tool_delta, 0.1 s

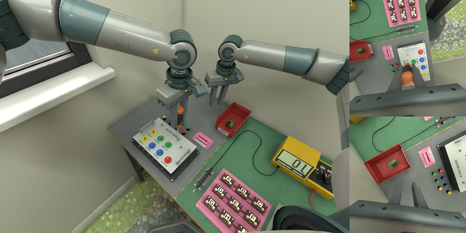R 190 506 523, 0 100 0, -98 0 -20, 30. L 11 429 351, 0 100 0, -73 0 -68, 29. Base. Head -12 49. Camera 629, 0 76 66, 100 0 0

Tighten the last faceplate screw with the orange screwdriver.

R500500500 L481498492501499426471 B500500500 E500500
